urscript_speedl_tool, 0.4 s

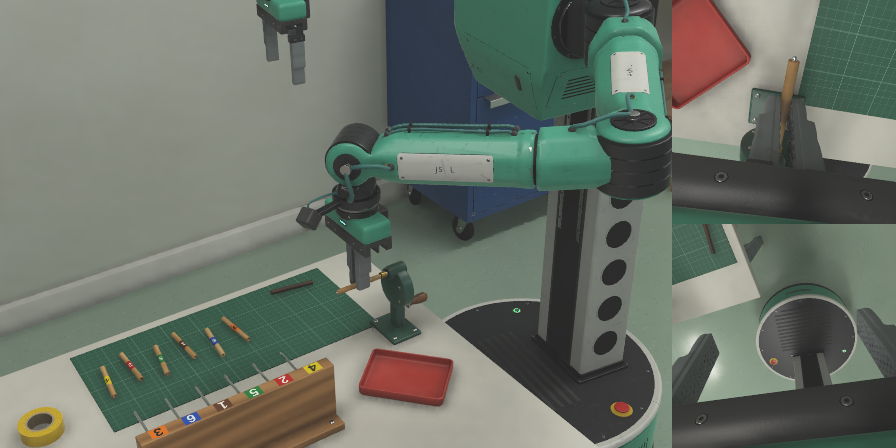R -110 581 1515, 0 100 0, -40 0 91, 110. L 1 806 1203, 0 100 0, -52 0 85, 7. Camera 926, -2 51 86, 100 4 0

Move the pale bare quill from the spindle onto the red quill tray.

speedl(in_tool([-0.001, 0.000, 0.000, 0.00, 0.00, 0.00]), a=5) # right
rq_move(0) # right
speedl(in_tool([0.093, 0.000, 0.000, 0.00, 0.00, 0.00]), a=5) # left
rq_move(254) # left
